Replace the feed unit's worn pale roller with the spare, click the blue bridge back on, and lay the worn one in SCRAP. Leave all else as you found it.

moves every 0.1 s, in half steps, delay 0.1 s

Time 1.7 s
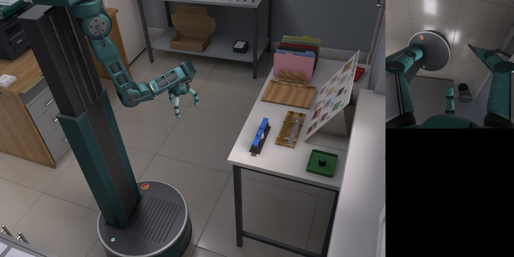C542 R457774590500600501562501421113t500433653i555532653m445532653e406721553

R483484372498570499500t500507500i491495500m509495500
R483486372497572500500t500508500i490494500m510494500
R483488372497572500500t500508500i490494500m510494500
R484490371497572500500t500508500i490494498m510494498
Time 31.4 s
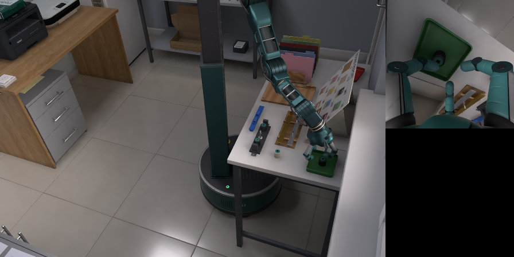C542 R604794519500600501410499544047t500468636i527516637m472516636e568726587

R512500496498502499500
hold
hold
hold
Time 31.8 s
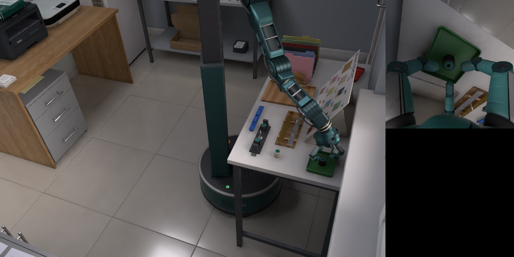C542 R606794518500600500411500545047t500468636i527516637m472516636e569726587

R501510498500502500500
R501522498500504500500
R501534498500506500500
R502538497
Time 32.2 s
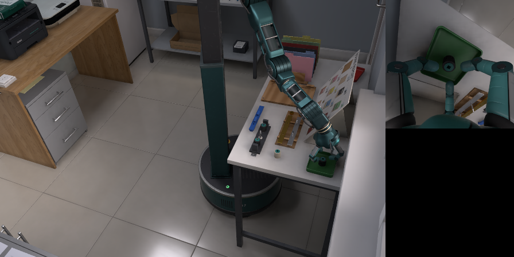C542 R606797518500600500412500547047t500468636i527516637m472516636e569724586

R502530497
R500518500
R499508502
hold
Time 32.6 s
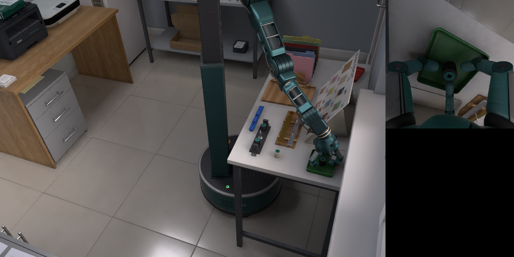C542 R607803517500600500412500548047t500468636i527516637m472516636e570722584

hold
R500500500
hold
hold
R500500500500502500500t500502500i497499500m502499500
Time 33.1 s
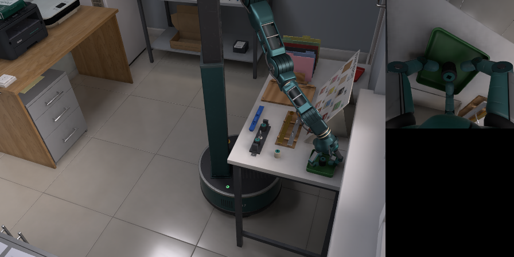C542 R607803517500600500412500548047t500468636i527516637m472516636e570722584

Rt500505500i496497500m504498500
Rt500504500
Rt500505500i496497500m504498500
Rt500504500i496497500m504498500
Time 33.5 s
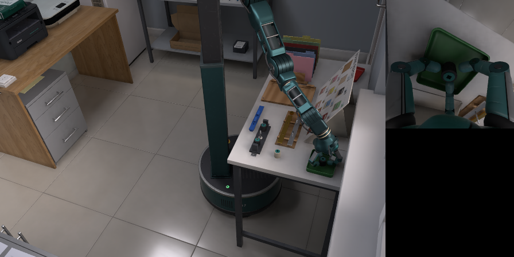C542 R607803517500600500413500549038t500473636i523513637m476514636e570722584

Rt500504500i496497500m504498500
Rt500503500i495497500m504498500
Rt500503500i495497500m504498500
Rt500503500i495497500m504498500
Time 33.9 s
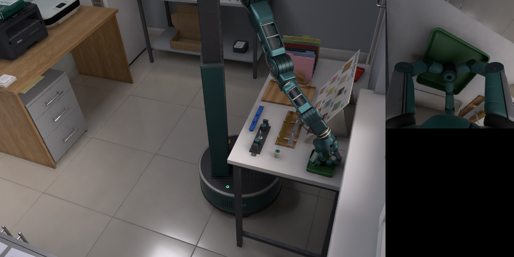C542 R607803517500600500413500549028t500477637i518510637m480511636e570722584

Rt500499500i499499499m501500500
Rt500502498i496497496m504498497
Rt500505496i492495494m507496495
R500498500t500506496i491495494m508495494
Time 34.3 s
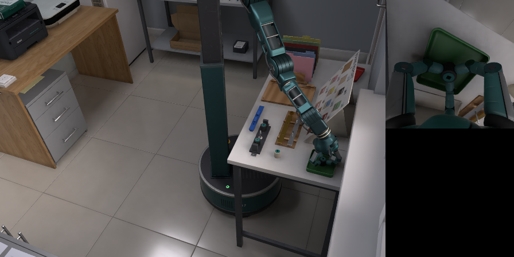C542 R607803517500600500413500549025t500477636i517510636m482511636e570722584

R500492500t500504498i493496496m506496497
R500482500
R499466502
R493452507
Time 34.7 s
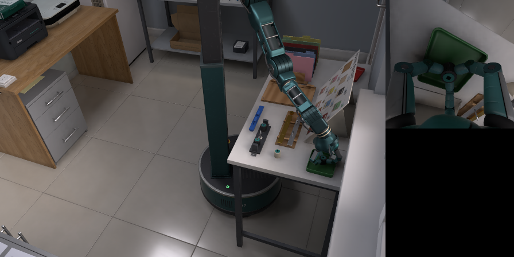C542 R607799517500600500413500549025t500478636i516509636m482510636e570724586

R472452522500498500500
R451460539t500505498m507496496
R425474557500496500500t500506497i492495495m508495495
R407484572i491494494m509494494
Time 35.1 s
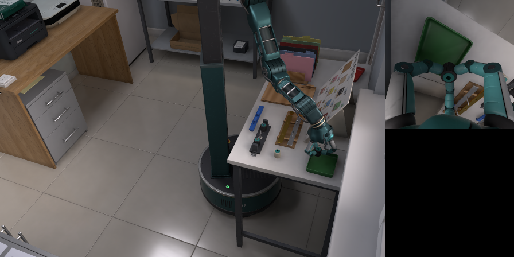C542 R597791524500600499412501547025t500478636i516509636m482510636e563735597

R398490577502496501500
R398492577502496501500
R400492579502494501500
R398492577
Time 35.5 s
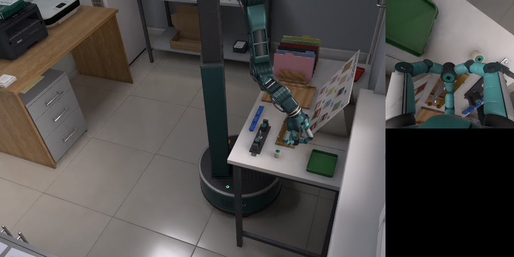C542 R573788543500600499410501544025t500478636i516509636m482510636e552745613

R398492577502496501500
R401492577503496500500
R409496570504496501500
R421500559503496502500
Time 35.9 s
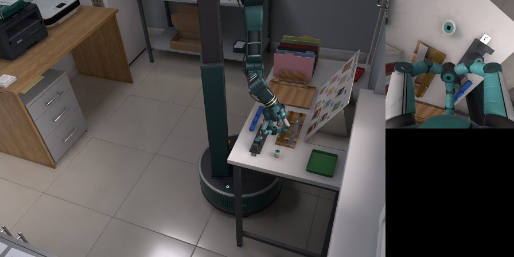C542 R556787557501600499409501542025t500478636i516509636m482510636e546749627

R444506541
R468508524502498501500
R487506508t500505497i493495495m507495495
Rt500504498i494496496m506496496
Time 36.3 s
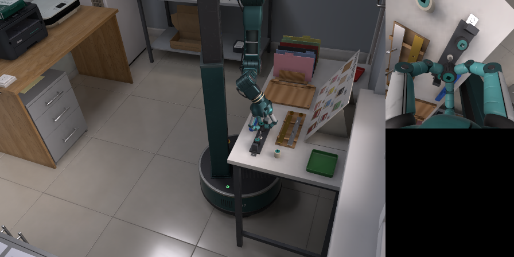C542 R547788563500600500409500541025t500478636i516509636m482510636e545750632

Rm506496496
R500500500m506496496
Rm506496496
R499504502
R497510500
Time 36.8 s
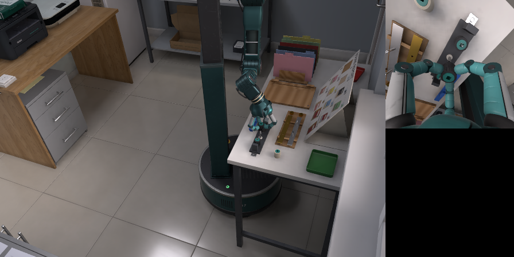C542 R547788563500600500409500541025t500478636i516509636m482510636e545750631

R498518499
R498524499
R500530500
R500534500
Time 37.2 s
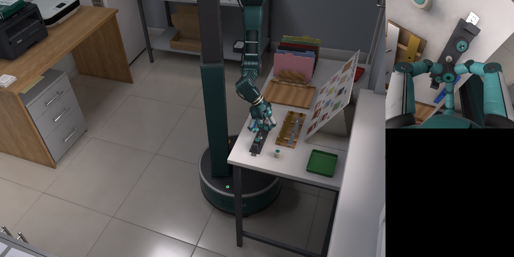C542 R547792563500600500409500541025t500478636i516509636m482510636e546750632

R500534500i494496497m506495496
R500534500
R500526500i494496497m506495496
R500518500i494495496m506495496
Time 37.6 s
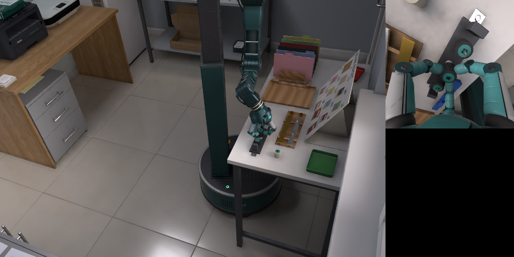C542 R547799563500600501409500541025t500478636i516509636m482510635e546750633

R500510500i494495496m506495496
Ri494495496m506495496
Ri494495496m506495496
Ri494495496m506495496
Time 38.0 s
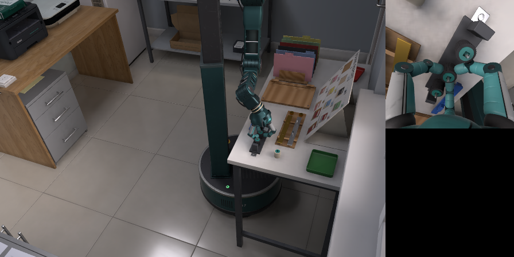C542 R547801563500600500409500541027t500476636i517510636m481511636e546750634

Rt500503498i496496497m504496497
Rt500501499i498499499m502499499
Rt500499500i501500500m499500500
Rt500499500
Rt500498500i502501500m499501500
Rt500498500i502501500m498501500
Rt500494500i507504500m495503500
Rt500493500i509505500m492505500
Rt500495501m494504501
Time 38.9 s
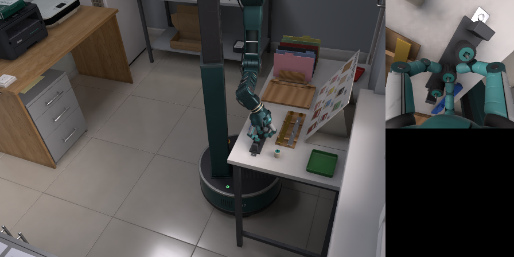C542 R547801563500600500409500541039t500471636i523513636m476514636e546750634

hold
R500498500
R500492500
R500482500
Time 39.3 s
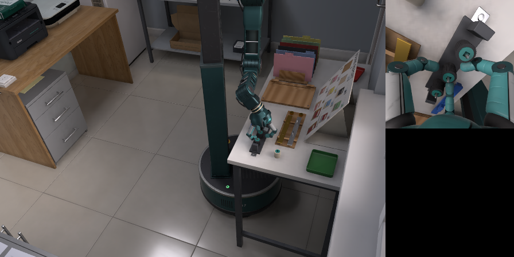C542 R547801563500600500409500541046t500469637i527516636m473516636e546750634

R500466503
R500454510
R501456530
R499468556
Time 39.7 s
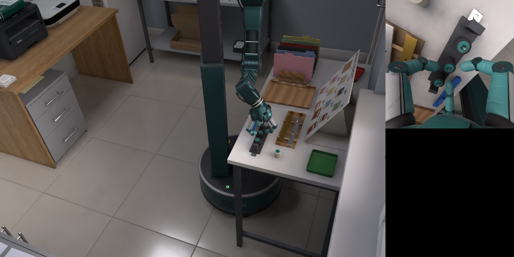C542 R547792565500600500409500541046t500469637i527516636m473516637e546751635

R499486588
R500500610
R502508619
R500514610
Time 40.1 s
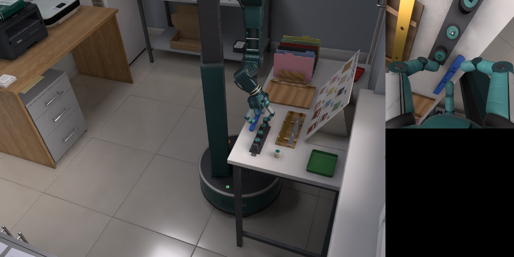C542 R547791587500600500409500541046t500469637i527516636m473516637e552750654

R500526586
R499536556
R500534527
R499526509
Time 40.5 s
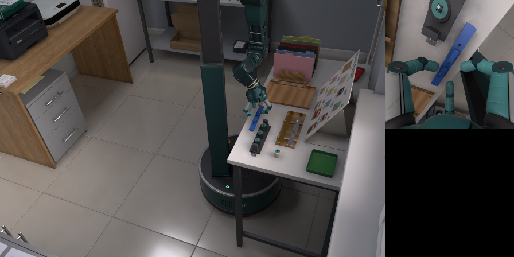C542 R547797600500600500409500541046t500469637i527516636m473516637e559748666

R499516502
hold
hold
hold
R498510499
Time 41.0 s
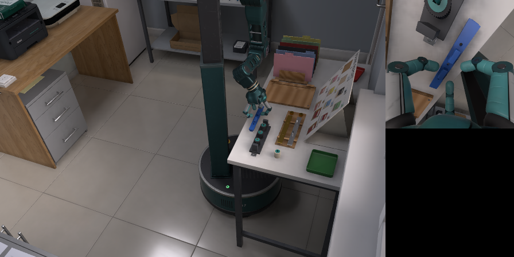C542 R547799600500600500409500541046t500469637i527516636m473516637e559747667

R496520499
R494532501
R496536502
R499530502500498500500
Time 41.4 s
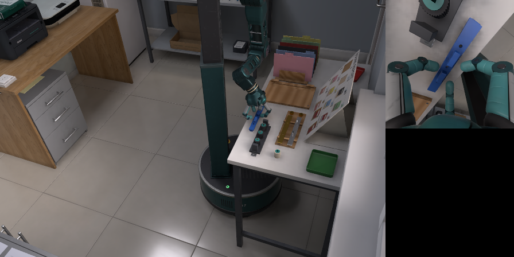C542 R546804600500600500409500541046t500469637i527516636m473516637e559748666

R500518500
R500508500
hold
hold
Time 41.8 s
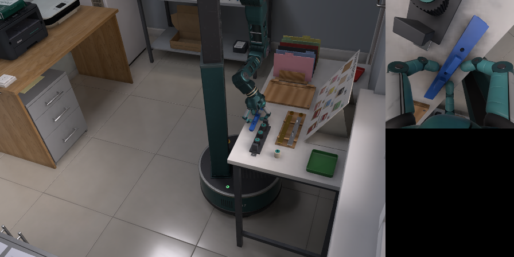C542 R546808600500600500408500540046t500469637i527516636m473516637e559748666

hold
Rt500504500i496498500m504497500
hold
Ri496498500m504497500
Rt500505500i496498500m504497500
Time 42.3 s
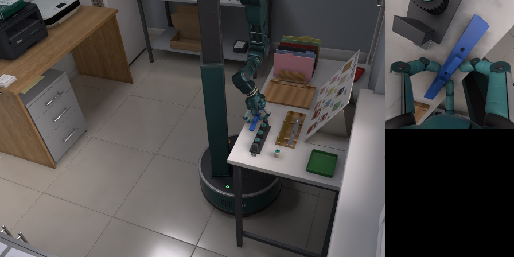C542 R546808600500600500408500540038t500472637i524514636m477514637e559748666

Ri496498500m504497500
Rt500501500i496498500m504497500
Rt500498500i496497500m500500499
Rt500498499i495497499m499500499
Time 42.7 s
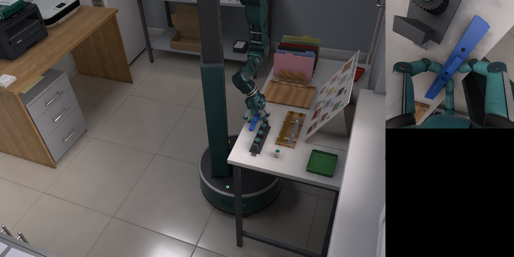C542 R546808600500600500408500540033t500473637i520512637m479512637e559747666

hold
Rt500501499i499500499
Rt500504499i498499499m504498499
Rt500507498i495497497m507496497
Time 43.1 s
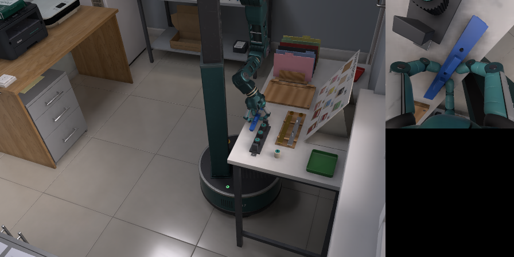C542 R546808600500600500408500540031t500473636i518511636m480512636e559748666

Rt500507497i492495495m508495496
hold
R500496500t500507497
R500488500i494496497
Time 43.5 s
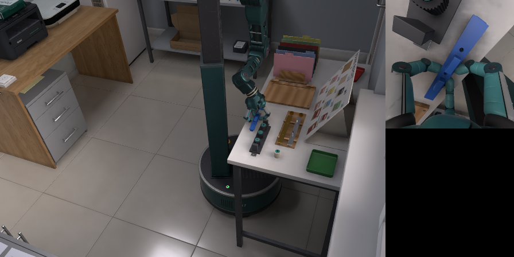C542 R546807600500600500408500540027t500474637i516510635m482510635e559748666

R500472500i494496497
R500454500
R499442494
R499438487
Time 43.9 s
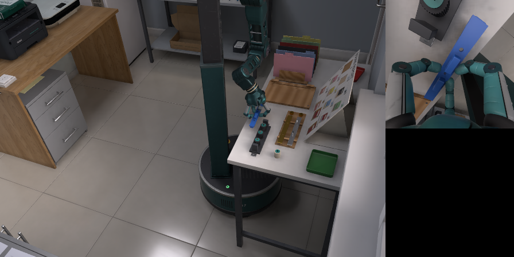C542 R546799600500600500408500540027t500474637i516509635m483510635e559748666

R500446468
R500462438
R499480408t500508496i495496497m504497498
R499492384500502500500i495495497m504497498
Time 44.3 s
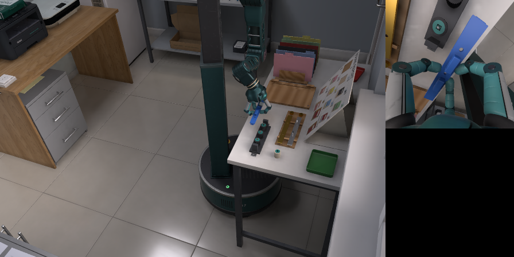C542 R546790588500600500408500540027t500474637i516509635m483510635e552750654

R500502380i495495497m504497498
R500508392i495495497m504497498
R500512421t500508495i495495497m504497498
R500512456i495495497m504497498
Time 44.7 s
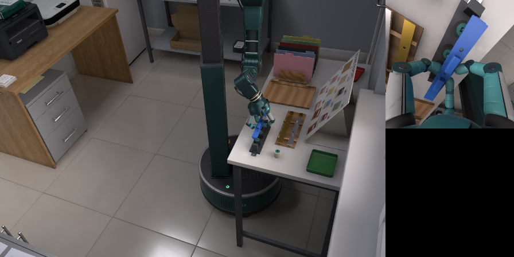C542 R546792566500600501409499541027t500474637i516509636m483510635e546750635

R498510482i495495496m504497498
Ri495494497m504496498
R500502500i495494497m504496498
Ri495494497m504496498
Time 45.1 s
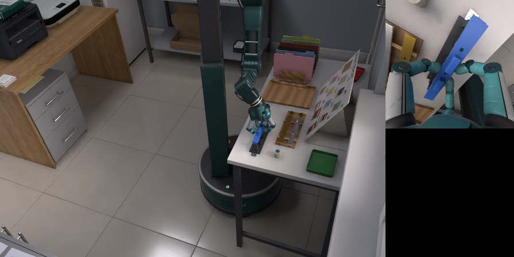C542 R546793564500600500409500541027t500474637i516509636m483510635e545750633

Ri495494496m503496498
R500500500500500497500i495494496m503496498
R500502500496500495500i495494496m503496498
R497506500496500492500i496494497m503496498
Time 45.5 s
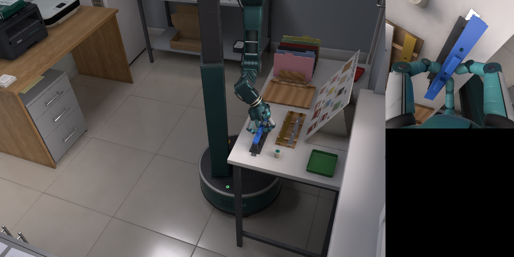C542 R546793563502600499409502541027t500474637i516509636m483510635e545750633

R497510500495502489500i496494497m503496498
R500512500494502491500i496494497m503496498
R500514500i496494497m503496498
R500512500i496494496m503496497
